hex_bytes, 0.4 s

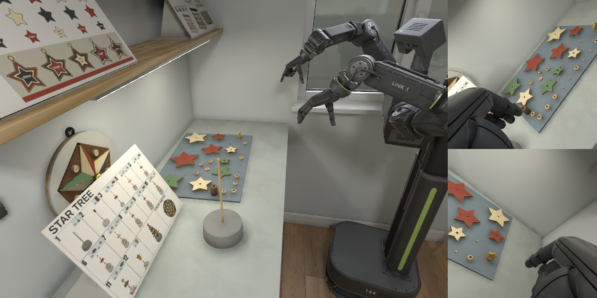R 303 350 1238, 0 100 0, -91 0 42, 61, tips 13 -11 103, 13 89 104, 5 36 64, -9 33 58, -18 32 52. L 285 359 792, 0 100 0, 91 0 -42, 81, tips 13 10 103, 18 -89 104, 3 -90 105, -11 -90 102, -24 -88 86. Base. Camera 704, -2 49 87, 100 5 0

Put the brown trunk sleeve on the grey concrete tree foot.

7DF7EE7F88008008003F18008008008008008008008008008017FF8068008008008208127F080080080000080080080080080080080080080080080080080080080092F93B8BA
